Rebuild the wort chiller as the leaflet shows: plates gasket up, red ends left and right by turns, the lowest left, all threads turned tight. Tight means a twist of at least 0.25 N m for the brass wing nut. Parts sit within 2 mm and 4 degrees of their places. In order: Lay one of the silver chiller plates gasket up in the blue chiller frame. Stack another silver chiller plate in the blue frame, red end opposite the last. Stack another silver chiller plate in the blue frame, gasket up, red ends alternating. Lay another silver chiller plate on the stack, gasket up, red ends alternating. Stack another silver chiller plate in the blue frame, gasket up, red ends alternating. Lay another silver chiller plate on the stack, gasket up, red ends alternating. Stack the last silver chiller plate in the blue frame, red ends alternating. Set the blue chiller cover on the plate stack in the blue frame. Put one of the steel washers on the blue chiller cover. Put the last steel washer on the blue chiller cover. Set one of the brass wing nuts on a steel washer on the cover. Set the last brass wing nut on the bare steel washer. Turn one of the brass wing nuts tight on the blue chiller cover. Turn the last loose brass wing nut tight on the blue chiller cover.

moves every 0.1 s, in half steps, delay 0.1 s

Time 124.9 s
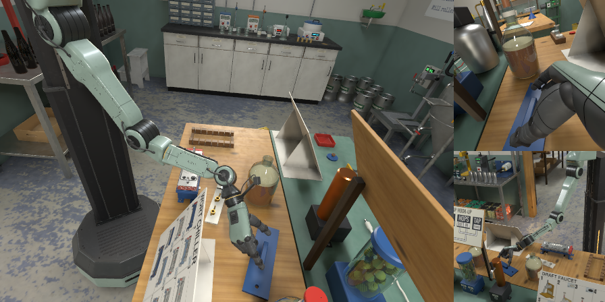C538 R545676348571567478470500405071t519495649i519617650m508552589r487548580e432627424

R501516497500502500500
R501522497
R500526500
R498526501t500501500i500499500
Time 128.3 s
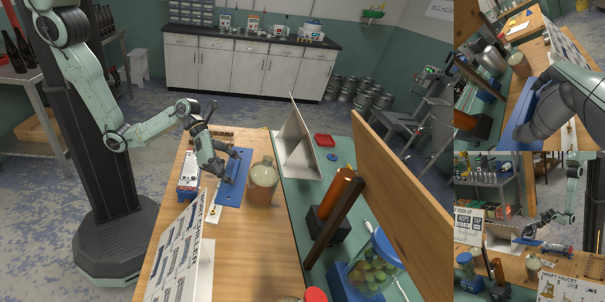C538 R514632394583555491477518404057t519504649i519606650m508554576r487552568e402644442

R430526572490488504500
R430532572490490506500
R431536571490490506500
R433538570491488508500
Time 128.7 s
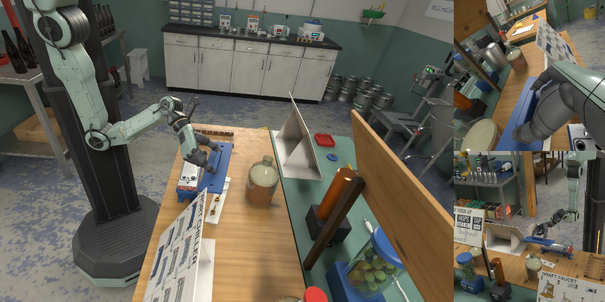C538 R497639412582557493485508401057t519504649i519606650m508554576r487552568e376648448

R433538570492488510500t505535497
R433536570492488510500
R435534569495488510500
R439532564496490512500
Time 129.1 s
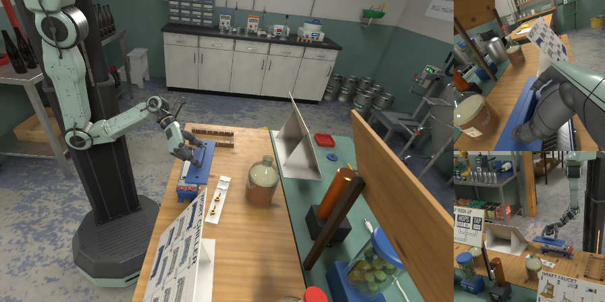C538 R483646425578562495492502400057t520504649i519606650m508554576r487552568e362647446

R454524550496492509500
R469516533497494507500
R485508517499496503500
R494502506
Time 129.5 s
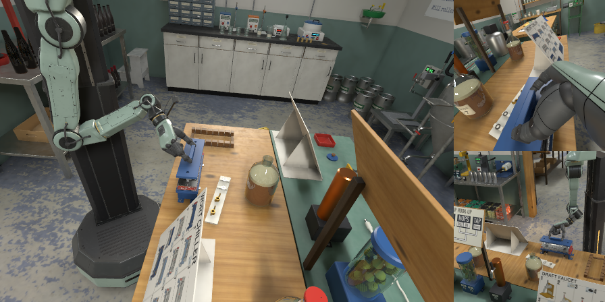C538 R474651435575566497497499400057t521504649i519606650m508554576r487552568e353645439

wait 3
Rt502535497
hold
R499500503
hold
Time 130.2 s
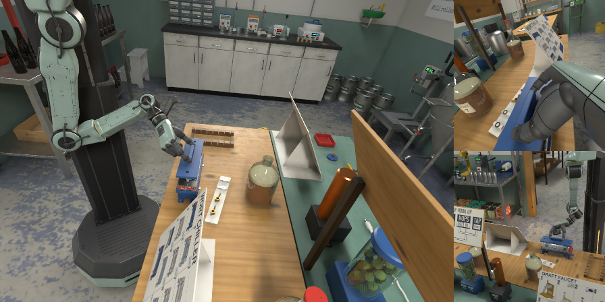C538 R474651436575567498498499400057t520504649i519606650m508554576r487552568e353645439

hold
hold
R499500498
R499502498501498502500
R499508498499498503500
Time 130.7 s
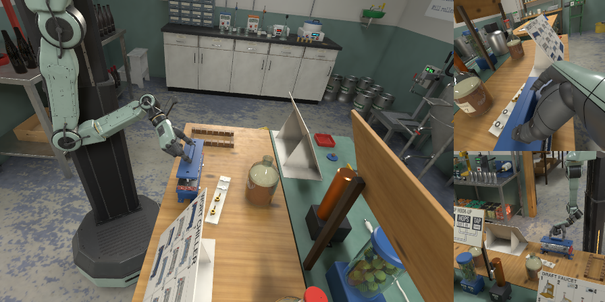C538 R474652436574567498498499400057t520504649i519606650m508554576r487552568e353645439

R499510498
R500512500
R500514500501498502500
R498514501
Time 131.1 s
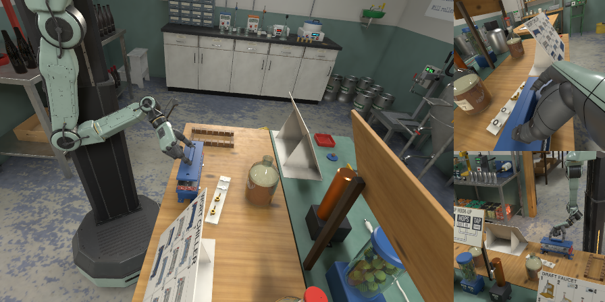C538 R474655436574568499499499400057t520504649i519606650m508554576r487552568e352645439

R497512499500500500500
R497508499
R500506500
Rt501535497
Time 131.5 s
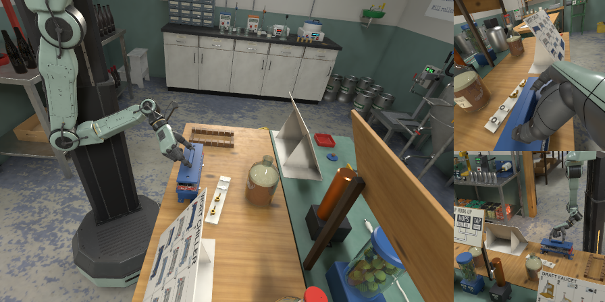C538 R474658436573568499499499400057t520504649i519606650m508554576r487552568e351645439

hold
hold
R498500501
R498502501
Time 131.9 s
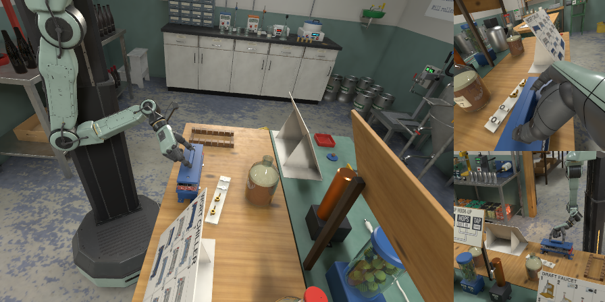C538 R474658436573568499499499400057t519504649i519606650m508554576r487552568e351645439

R498506501
R500510500
R499514498
R497512499
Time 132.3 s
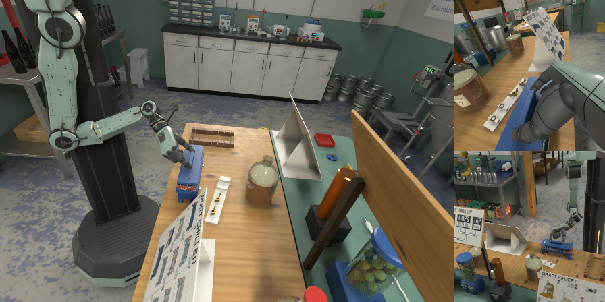C538 R474661436573568499499499400057t519504649i519606650m508554576r487552568e351645439

R498508501
R500504500
hold
hold
